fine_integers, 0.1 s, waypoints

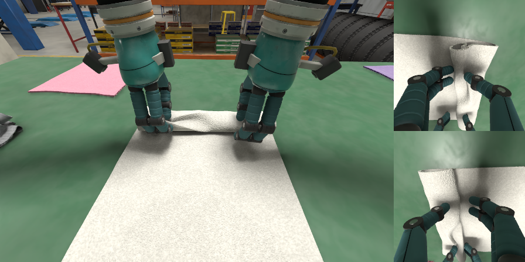R 406 -87 856, 6 10 -99, -100 6 -5, 35, tips 0 -27 145, 12 26 146, -12 25 146. L 420 62 855, 4 -11 -99, 99 -9 5, 18, tips 0 17 143, 12 -19 145, -12 -19 145. Base. Head 0 43. Camera 191 0 1038, 73 0 -68, 0 -100 0
40647,-8684,85628,-20789,22069,491,3488,0,-2660,14515,1151,2567,14637,-1151,2509,14645,42049,6183,85507,22343,20455,-669,1832,0,1684,14273,1151,-1859,14475,-1151,-1857,14484,0,0,0,-3,7491

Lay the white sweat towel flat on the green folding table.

40496,-8703,85617,-20848,22141,643,3529,0,-2683,14502,1152,2594,14637,-1151,2488,14648,41943,6188,85536,22384,20508,-798,1924,0,1826,14376,1152,-1930,14571,-1152,-1935,14592,47,-13,0,-3,7488
